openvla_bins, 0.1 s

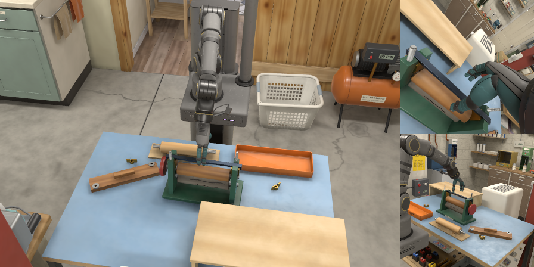R 12 71 1347, 0 73 68, -20 67 -72, 65, tips 13 1 104, 20 78 105, 5 78 105. Base. Camera 2024, 0 -73 -68

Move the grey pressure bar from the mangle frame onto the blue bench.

128 132 131 128 129 127 136 128 131 128 128 125 128 128 125 128 128 128 128
